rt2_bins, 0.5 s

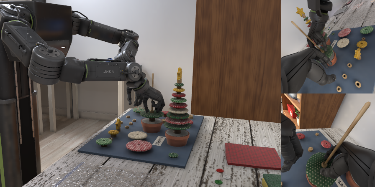R 553 -7 97, -12 28 -95, 87 50 3, 26, tips 12 20 105, 20 58 105, 5 59 105, -8 34 53, -18 34 48. L 457 43 102, -3 -13 -99, -87 50 -3, 25, tips 13 -20 104, 20 -58 105, 5 -58 105, -8 -34 55, -18 -33 50. Base. Camera 843 -1085 409, -29 93 -22, 95 30 1

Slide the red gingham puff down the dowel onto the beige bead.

0 137 45 121 130 131 98 171 128 128 128 128 128 128 128 128 128 128 128 129 128 128 129 128 128 128 128 128 128 175 128 128 128 128 128 128 128 128 128 128 128 128 128 128 128 128 128 128
